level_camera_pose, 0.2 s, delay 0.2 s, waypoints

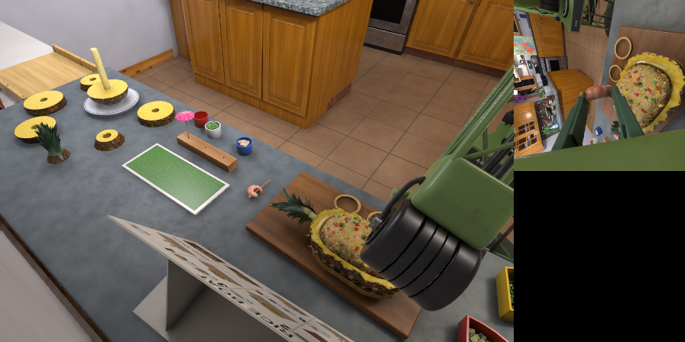R 258 453 361, 36 62 70, -4 76 -65, 37. Base. Camera 650, 0 69 73, 100 1 0
R564613340536562570496576435037 B500500500

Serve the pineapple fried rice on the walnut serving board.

R563615338516558580541570441035
